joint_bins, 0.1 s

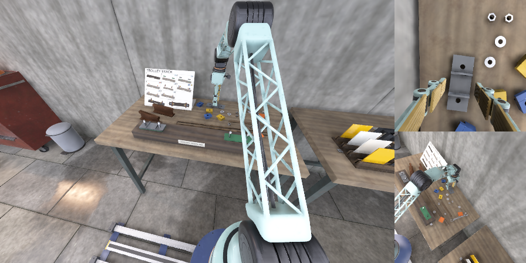R joints 18 50 67 0 63 -71, 949 -306 54, 0 0 -100, -79 61 0, 73. Torso joints 10. Base. Head -20 42. Camera 59 182 597, 70 -25 -67, -34 -94 0

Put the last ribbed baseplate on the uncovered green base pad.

128 129 129 128 126 127 106 128 128 128 128 128 128
